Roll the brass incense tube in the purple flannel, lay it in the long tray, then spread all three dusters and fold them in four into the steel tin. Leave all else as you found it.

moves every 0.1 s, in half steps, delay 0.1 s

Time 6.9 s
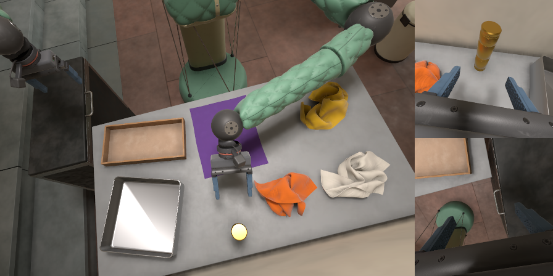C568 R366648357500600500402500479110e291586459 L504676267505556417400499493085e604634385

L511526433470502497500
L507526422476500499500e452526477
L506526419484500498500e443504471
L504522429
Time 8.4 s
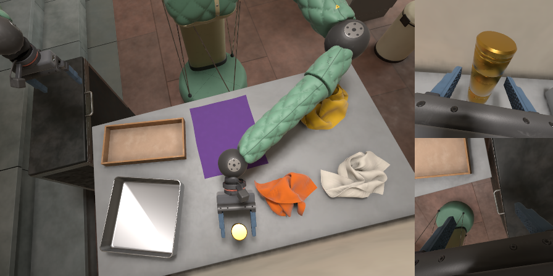C568 R366648357500600500402500479110e291585459 L506686241504537407400500495080e592642380

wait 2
L502498502500500500460
L502496502500500500460
L502496502500500500460
L502496502500500500460
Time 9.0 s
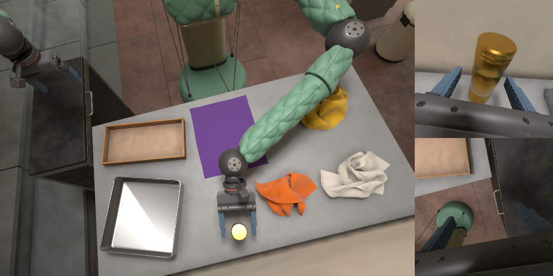C568 R366648357500600500402500479110e291585459 L506686241505537407400500495072e593642380

L502496502500500500480
hold
hold
hold
R512500503500494500500 L500474508502498502500
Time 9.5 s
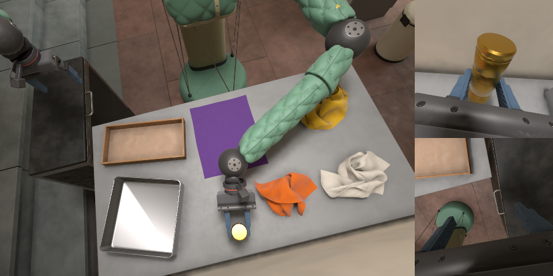C568 R366648357500600500402500479110e291585459 L506686241505538407400500495044e593642380

R526506504500488500493 L498452516505494507500
R540512503500482500500 L498446526509488512500
R549514501500478500489 L498456536513484517500
R551516501500476500500 L500466543516480522500
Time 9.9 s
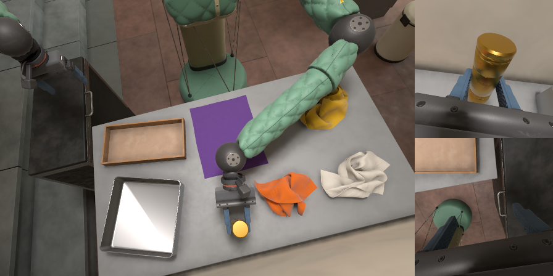C568 R372650357500600500405500470099e290590455 L506678245508543410401494489044e594638380

R549516503500476500495 L504474544517478522500
R549514503498476500500e515490454 L505478548517478522500
R549514503498476500496e523450460 L505480550516478522500
R551512503500476500500e526440459 L506484555516478522500
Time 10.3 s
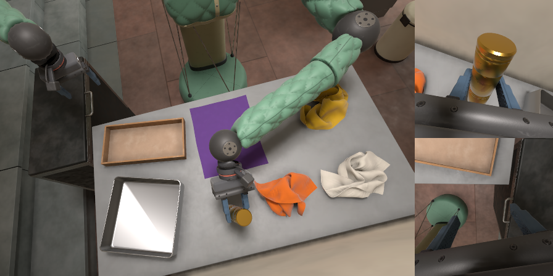C568 R382654356500600500412500453090e291596445 L506674254513555417406481472044e596636381

R551512503500476500495 L504490554517478522500
R547514500500476498500 L504496554517478522500
R545514500500476498496 L502498556517478522500
R545514500500476500500 L501500560517478524500
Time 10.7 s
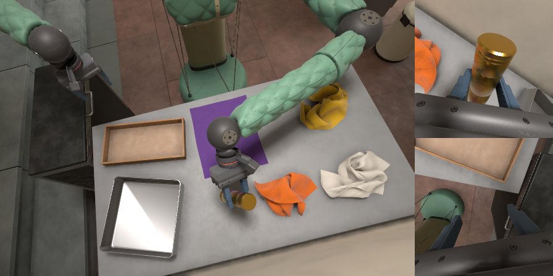C568 R392658356500600501421500438081e296585437 L507672265515567427416471455044e598636382

R545512502498476500495 L501502560517478522500
R545512502498476498500 L502504562517478522500
R545512502500476498496 L500504566517478522500
R543512501500476500500 L500506566517478522500
